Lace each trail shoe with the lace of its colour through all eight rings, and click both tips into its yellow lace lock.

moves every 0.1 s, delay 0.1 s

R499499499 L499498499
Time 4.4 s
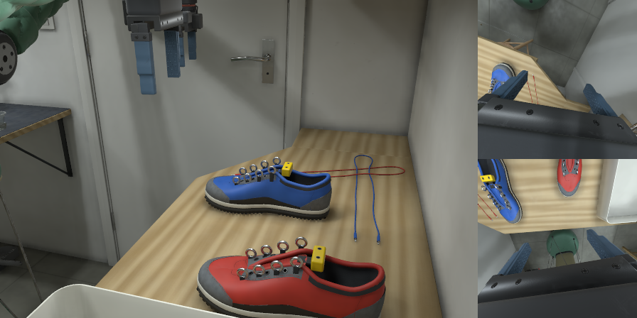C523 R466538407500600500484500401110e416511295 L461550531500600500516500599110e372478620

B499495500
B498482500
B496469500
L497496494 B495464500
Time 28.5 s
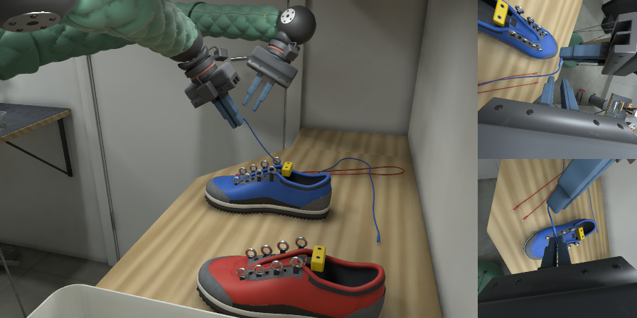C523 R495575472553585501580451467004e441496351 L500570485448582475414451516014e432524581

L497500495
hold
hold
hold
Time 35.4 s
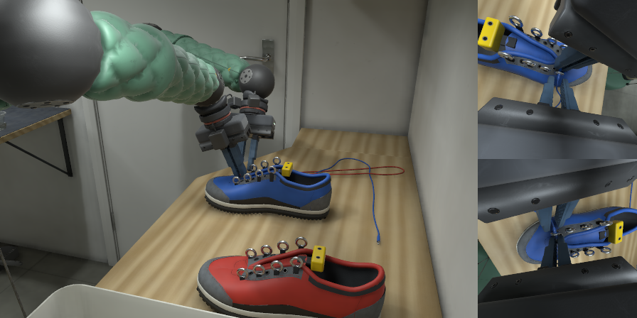C523 R496602464535594499590466473004e445514347 L498603472485583447404500527014e420541593

R496496493492503502500e501495516 L500489514
R496496494493502502500e502499516 L500489513
R497497495495502502500 L500492510
L499495506
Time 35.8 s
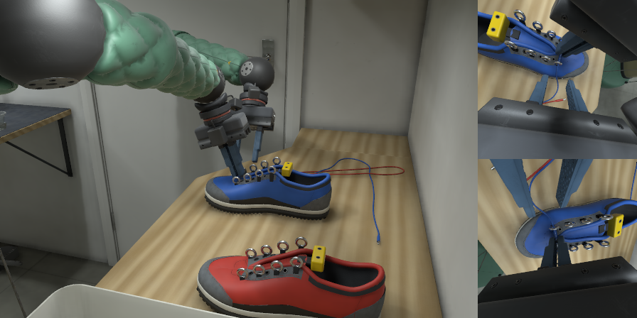C523 R494601461532594487590466473004e445510352 L498599478485583447404500527036e417539596

L499497502
hold
hold
hold
R498496499496501501500
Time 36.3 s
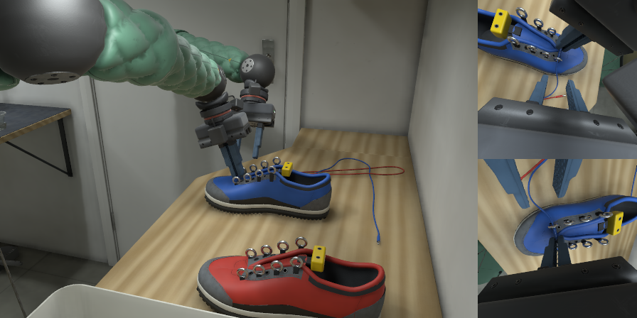C523 R494601460531594485590466473004e445509352 L499598480485583447404500527036e416539596

R498495497492503502500
R498493496489504502500
R497491494487505503500 L499498501500500499500
R497490493489504503500 L501496504502500497500
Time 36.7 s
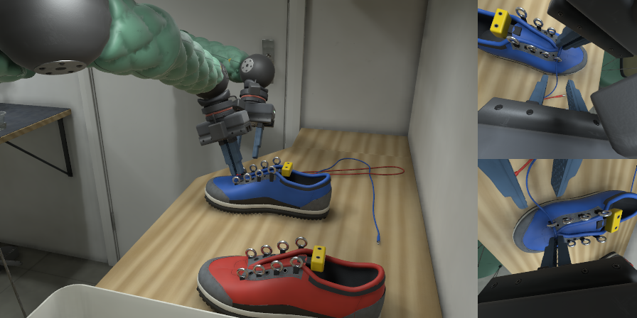C523 R494600459527593474590466473004e445507358 L498598480485583447404500527036e416539597

R497491492495502502500 L502493508504499494500
R497492493503499502500 L503489510506499491500
R496493495510497503500 L502486510507499489478
R496495499518495505500e501518466 L496485502507499488500
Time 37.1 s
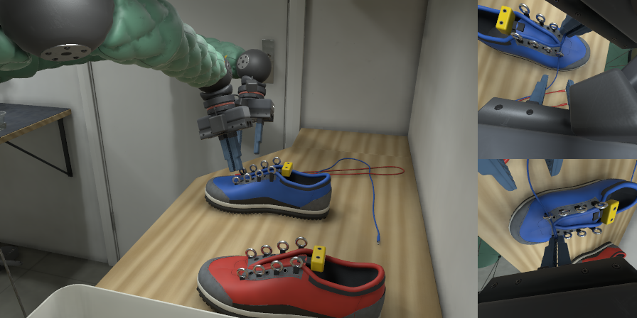C523 R493597457523591467591468473004e444505360 L500596483492587451404506527036e414538598

R496495503523493507500e500525457 L492485494508498488500
R496495504526492508500 L490484489508498488500
R496495504527492508500 L489484487508498488500
R496497502526493508500 L489486487507499488500
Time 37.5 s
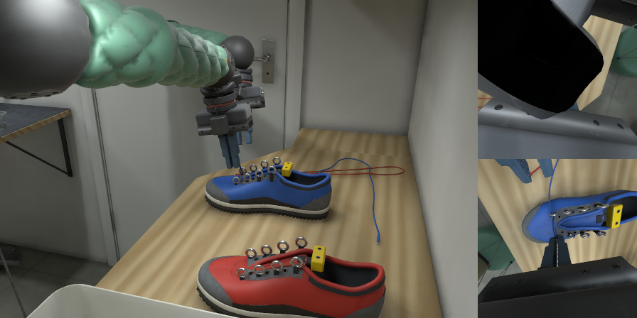C523 R492595458516599499595484475004e443513341 L497590482510592461406521526014e411534600

R496497501525493509500 L489487487506499489500
R497497500522493508500e494546469 L491491486504499493500
R498498499519494507500 L492497483503499496500
R498498500512496505500 L494501481
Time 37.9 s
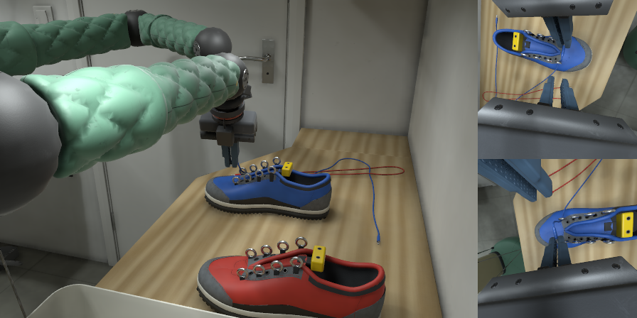C523 R491594458502594535598504483004e440531323 L493586477524592469409533527014e412532600

R499499500506499502500 L495503481
R499497500502500500500 L497502486e513498490
L497501491
L497499495
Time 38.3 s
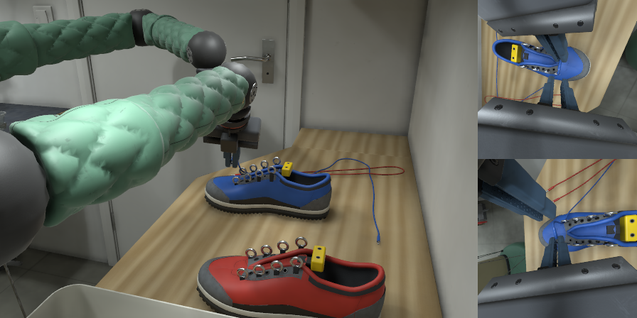C523 R491594459497589546599510487004e439539318 L492587469526592471410534527014e416531596

L498499497
hold
hold
L500501497
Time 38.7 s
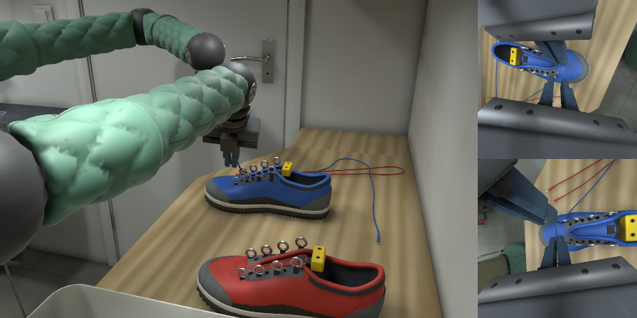C523 R490593458497589546599510487004e439539318 L491587468526592471410534527014e417530595

L501505495
L501508493499500500500
L501509492
L501507494
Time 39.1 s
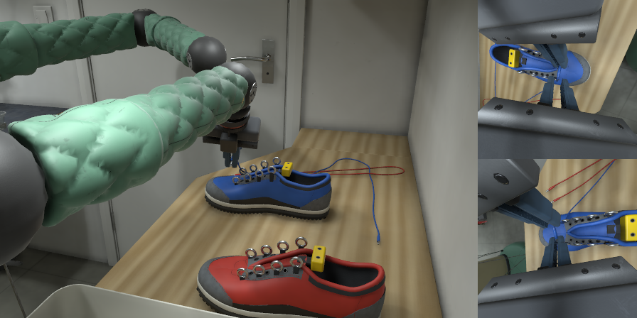C523 R490594458497589546599510487004e439539318 L492590466526592470410534526014e419531594

L500502496
L499499498
hold
L499498499500500500486
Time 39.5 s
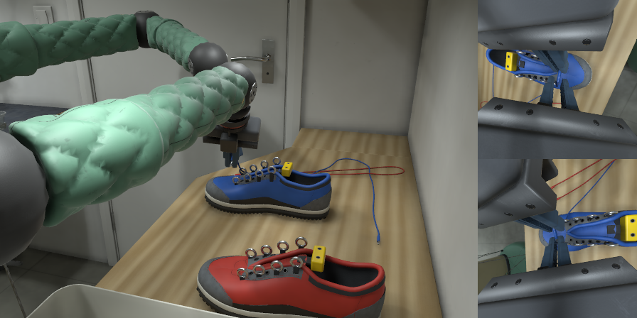C523 R490594458497589546599510487004e439538318 L492592465526592470410534526014e420532593

hold
hold
hold
R499499500500500500510
hold
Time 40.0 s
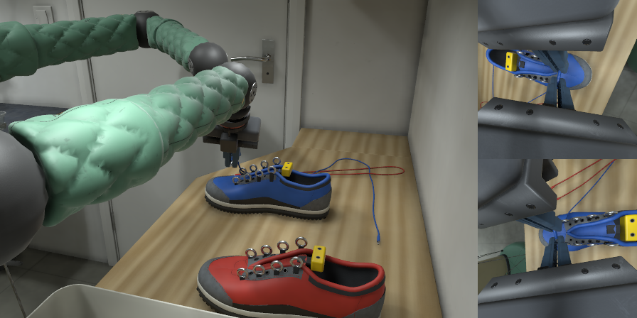C523 R491594458497589546599510487004e439538318 L492592465526592470410534526004e420532593

hold
hold
R498498498500500500522
R497498494500501499500
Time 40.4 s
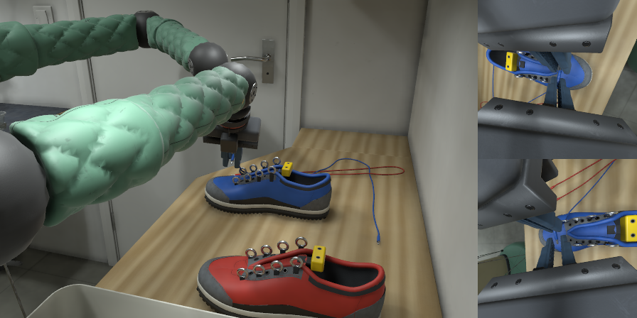C523 R491594459497589546599510487025e439539319 L492592465526592470410534526004e420532593

R496498488500502497500 L499500500501500499500
R495501480500503495500e493500483 L500503501505499498500
R494503475500503493500e490500477 L502506502508498498500
R494503479501503495500e492500483 L503508500508497498500
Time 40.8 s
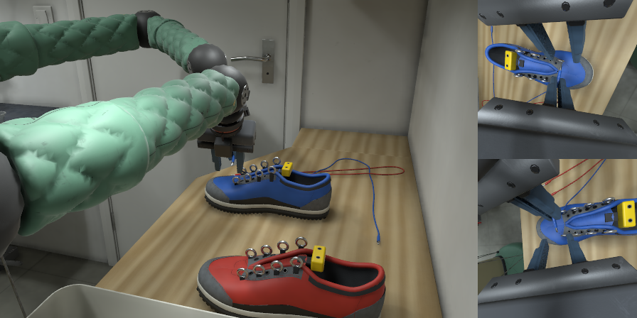C523 R489594452504589546599504483036e436537313 L493593465528593474410534527004e421532592

R496503486501502497500 L503510499506498498500
R498501494 L503508499504499499500
R499498498500500499500 L501504500
L499501499
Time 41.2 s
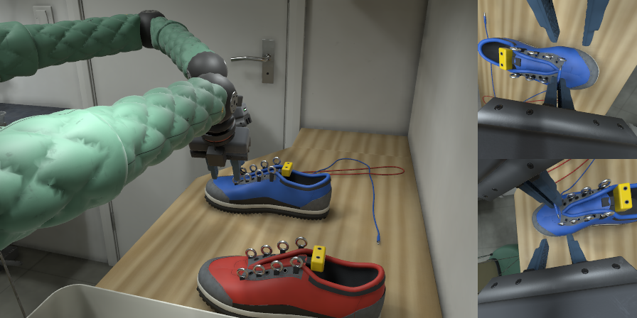C523 R488596447508588546598500481036e433536306 L495598465530594482410534527004e425532589

hold
hold
hold
R500500501500500500478 L500499499499501500500
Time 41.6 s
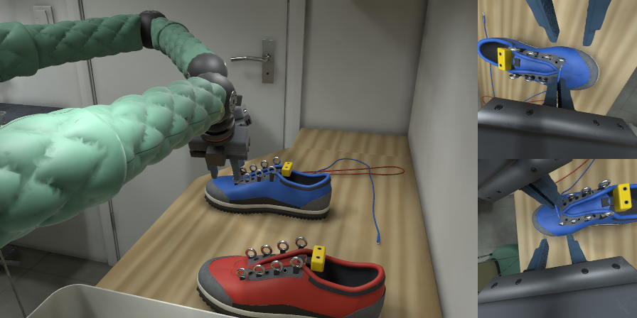C523 R488596447509588546598500481036e433536306 L494598465530594482410534527004e425532589

R501502502 L500500499498501500500
R502504503500501500500 L500502498497501500500
R502504504 L500503497496502501500
R502505504500501500500 L500503496495503502500
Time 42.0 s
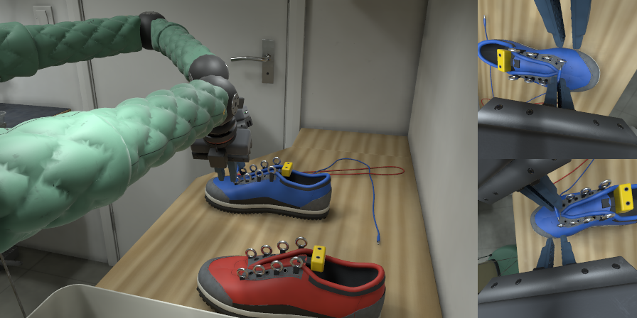C523 R489597449509588546598500481014e434537307 L495599464529593478410534528004e424533589

R503506504 L500504495495503502500
R503506505500501500500 L500503494495502501500
R503505505 L498501492
R503505504 L497501492499501500500e507500494
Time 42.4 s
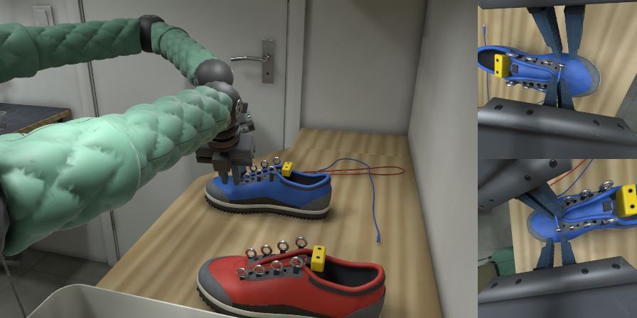C523 R491601451509588546598501479014e435539310 L495601463526592471410534528004e424535590

R502506502 L497500491
R501505501 L498500492
R501503500 L497500494
R500500500 L498499496
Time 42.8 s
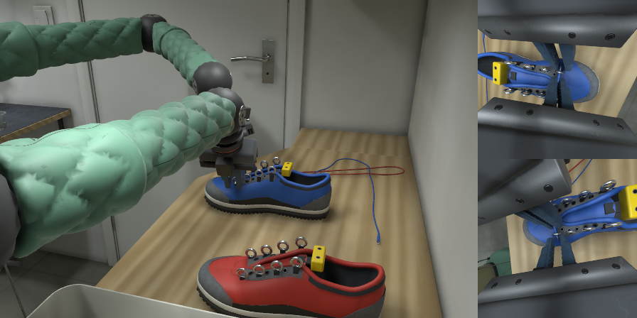C523 R492603452509588546598500479014e436541312 L495602459526592470411534529004e425535588

R499499500
hold
R499499500500501499486
hold
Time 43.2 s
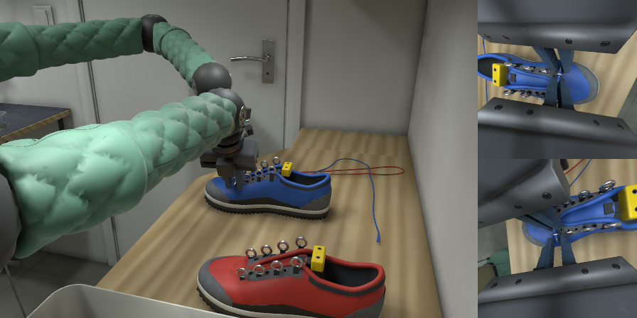C523 R492604452510588546598500479014e436541312 L494602459526592470411534529004e426535588

hold
R499499500
L499498499499500500510
hold
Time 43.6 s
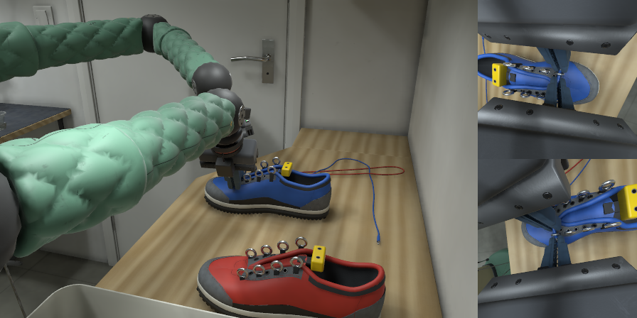C523 R492604452510588546598500478004e436540312 L494602459525592470411534529004e426535588

hold
hold
L498498499
R499498498 L498496500
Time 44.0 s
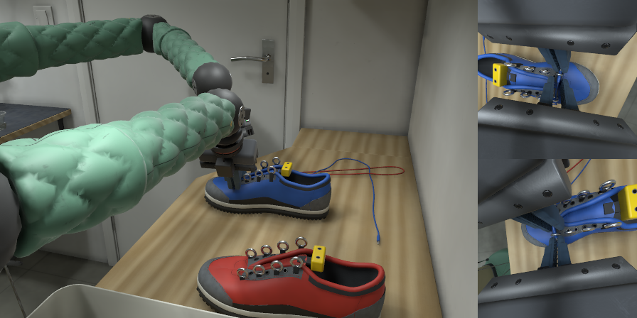C523 R492604452510588546598500478004e436541312 L494602459525592469411534529014e426535588

R498499496499500501500 L498493501
R497499494495502501500 L497489504
R497498492492503502500 L497487508501500500522
R497497493490504502500 L498487512
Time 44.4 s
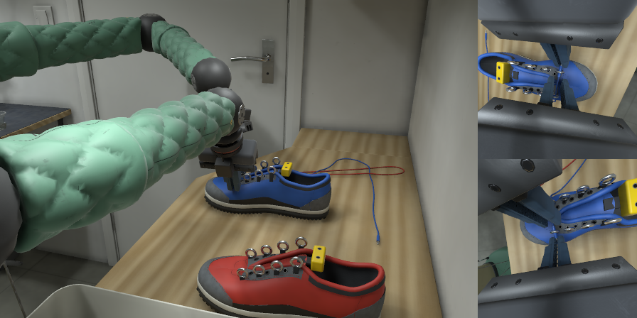C523 R492604451510591541597500477004e436539312 L494599460525592469411534529014e425534589

R497497493490504502500 L499490513
R497497495493503502500 L500492511
R498498497496501501500 L500495507
R499498498 L500497503
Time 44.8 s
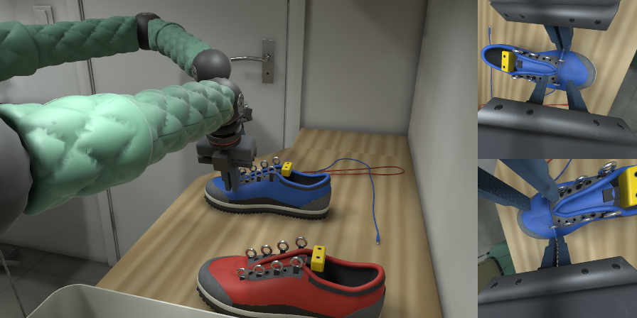C523 R491604448508595530596500472004e438533316 L494596466525592470411534529036e421534593

hold
hold
hold
hold
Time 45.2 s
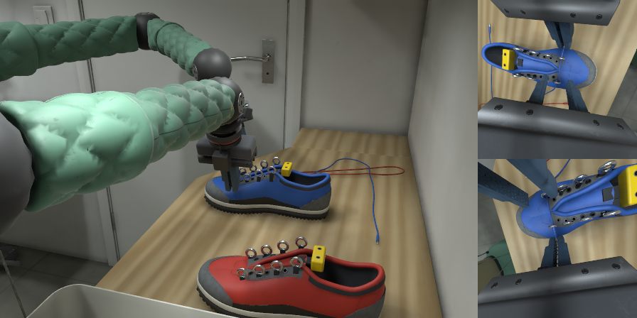C523 R491603448508595529596500472004e438533316 L494596466525592470410534529036e420534593

hold
hold
hold
hold
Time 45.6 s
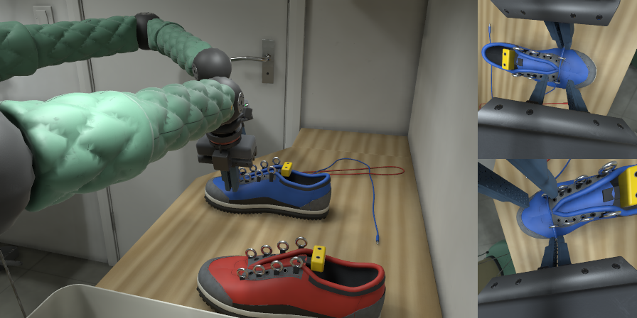C523 R491603448509595529596500472004e438533317 L494596466525592470410534529036e420534593

hold
hold
hold
hold
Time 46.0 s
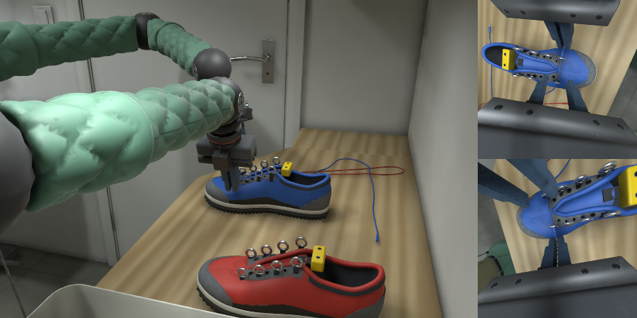C523 R491603448509595529596500472004e438533317 L494596466525592470411534529036e420534593

hold
hold
hold
hold
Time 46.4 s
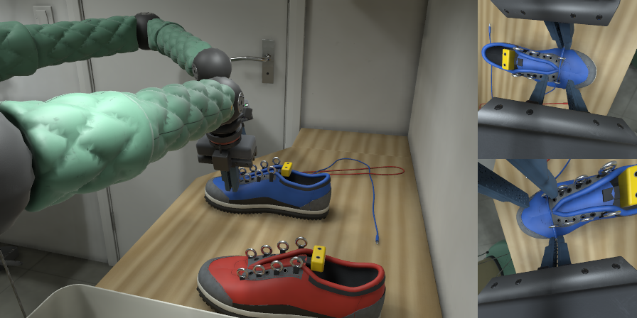C523 R491603448509595529596500472004e438533317 L494596466525592470411534529036e420534593

hold
hold
hold
hold
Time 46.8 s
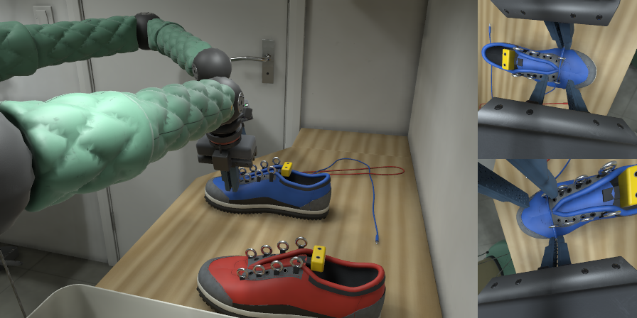C523 R491603448509595529596500472004e438533317 L494596466525592470411534529036e420534593

hold
hold
hold
hold
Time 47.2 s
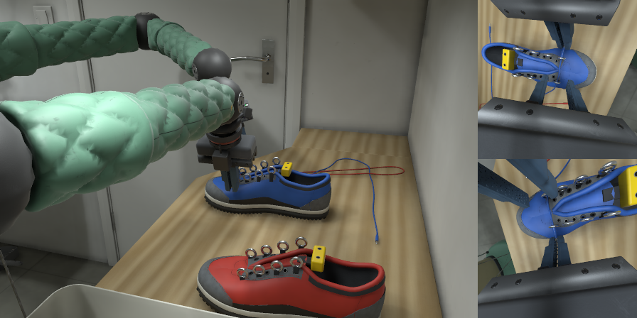C523 R491603448509595529596500472004e438533317 L494596466525592470411534529036e420534593

hold
hold
hold
hold
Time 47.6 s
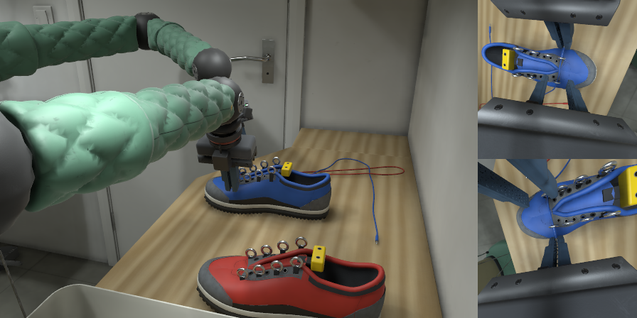C523 R491603448509595529596500472004e438533317 L494596466525592470411534529036e420534593

R498498497499501500500
R497497495497501501500 L499497500
R496495492495502502500 L500495507499500502500
R495494490493502502500e503488510 L502492515497500505500
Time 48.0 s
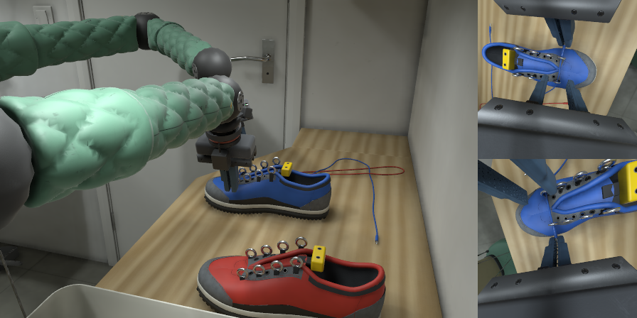C523 R490603447508596526596500471004e438532317 L494595467525592470410534529036e420533593

R494494489491503503500 L506489525496500509500e490499508
R494493488490503503500 L511488533495500511500
R495493488492502502500 L516489534495500512500
R496491489494501500500 L518490534495500513500
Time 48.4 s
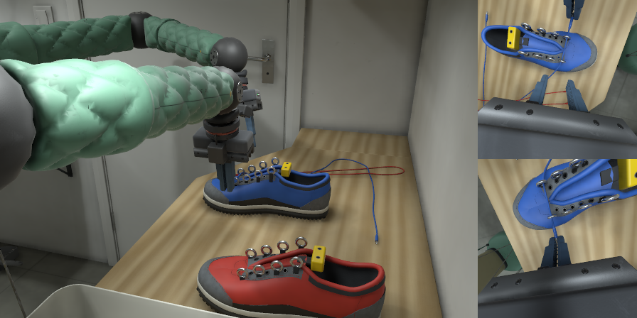C523 R488601443505599513594500467004e438525319 L498591479512592464406523527036e414533598

R498486492495498495500 L519491534495500513500
R500478496495495490500 L519491533495500512500
R502467503495494486500 L517491530496500511500e507501495
R503460509496494484500 L514492524497500508500e511500492
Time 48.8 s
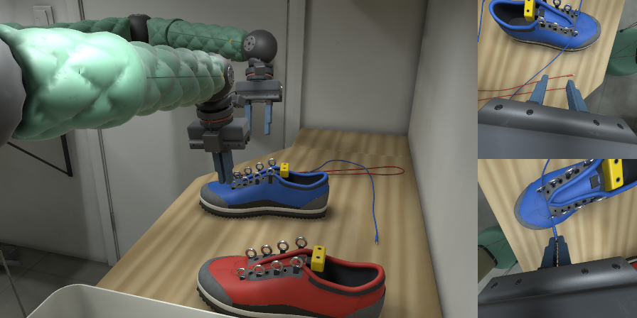C523 R488594440514599505595488472004e437517320 L508588494494590457404506526036e413535599

R506458519496495485500 L509494515498500505500e508500494
R510461528497497488500 L503497506499500502478e507503495
R514473537498499493500
R518486544500500497500e513499548
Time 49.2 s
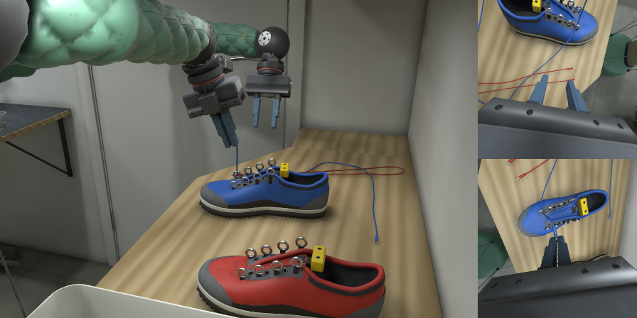C523 R492577450533594501592468479004e437504328 L511586500488588454403500526031e414534598

R519502547503500499500e515514547 L499499499
R519512546507500499500e514523540 L499499498
R517523538510500499500 L497500495
R514528531512499498500 L496501490
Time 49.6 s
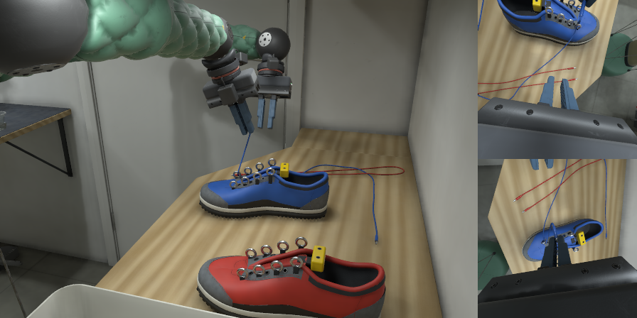C523 R502580470534594507592468477004e443506346 L511587499488588454403500526014e414534598

R509529522511499496500 L495504484
R506527515509498495500e506531505 L493506480
R503520510507498496500e504523504 L494505484
R501512506505499497500 L496502490
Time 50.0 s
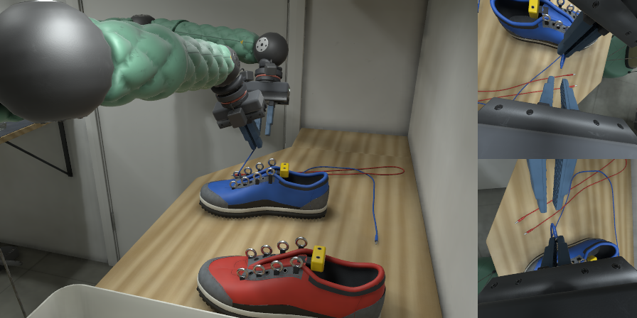C523 R506592479539590520591467474004e446518349 L509590493488588454403500526014e416535597

L497500495
R499500500
hold
hold
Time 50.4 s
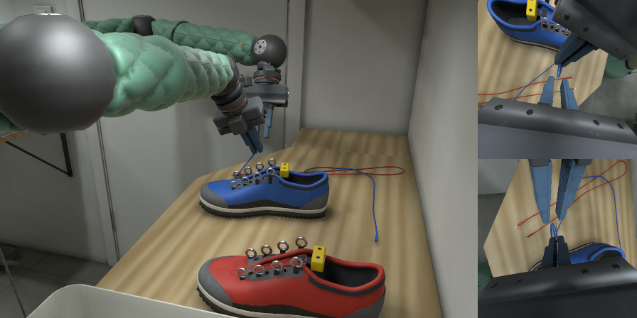C523 R506595481540589523590466473004e446521349 L509590491488588454403501526014e416535596

hold
L499502497
L498505494499501501500
L497508491
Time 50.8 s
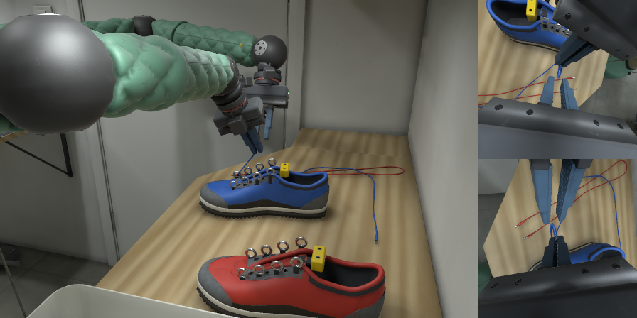C523 R506595481540589523590466473004e446521349 L509591490488588454403500526014e417535596

L497509491499500500500
L497506493
L498501497
hold
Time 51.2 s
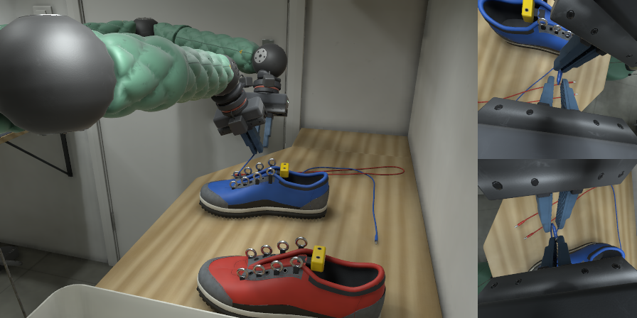C523 R506595481540589523590466473004e446521349 L508595487487587453404500527014e418537595

L499498499500500500486
hold
hold
hold
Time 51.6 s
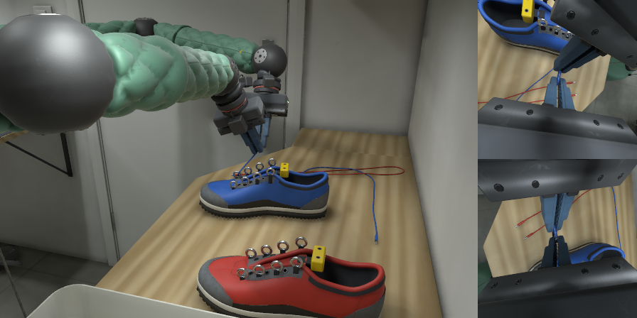C523 R506595481540589523590466473004e446521349 L508595487487587453404500527005e418537595

R499498499500500500510
hold
hold
hold
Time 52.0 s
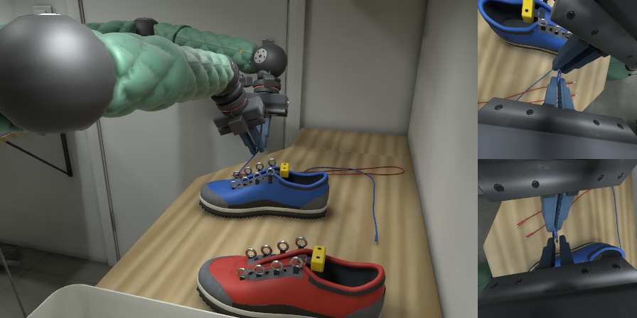C523 R506595481540589523590466473014e446521349 L508595487487587453404500527004e418537595

R498498498500500500522
R497495494499500500500
R496492489498499500500 L498497499
R494491481497498500500 L496495496499499500500
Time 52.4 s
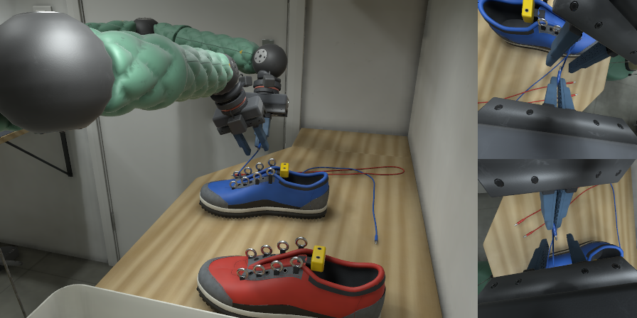C523 R506594479540589522590466474036e446521348 L508595487487587453404500527004e418537595

R491492472496497501500 L494493491498498500500
R487495467495497502500e496495482 L490495484497496501500
R486498466494497501500e495494481 L487499478497495501500
R485499467494497501500e495496481 L486502475497495501500
